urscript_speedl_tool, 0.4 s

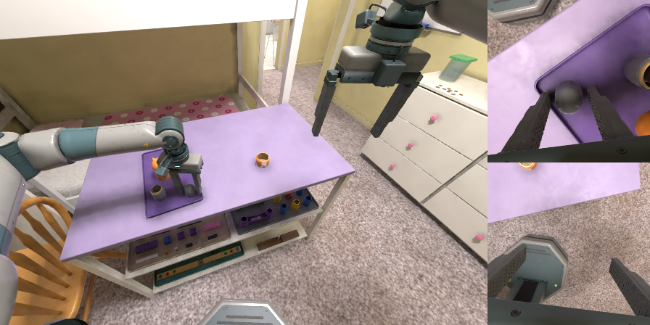R 238 263 352, 0 100 0, 100 0 -3, 128. L -198 567 401, 0 100 0, -100 0 7, 57. Base. Camera 1355, 0 73 69, 100 0 0

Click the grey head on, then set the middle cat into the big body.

speedl(in_tool([0.000, 0.000, 0.000, 0.00, 0.00, 0.00]), a=5) # right
rq_move(0) # right
speedl(in_tool([0.000, -0.001, 0.002, 0.00, 0.00, 0.00]), a=5) # left
rq_move(220) # left
set_base([0.000, 0.000, 0.000])
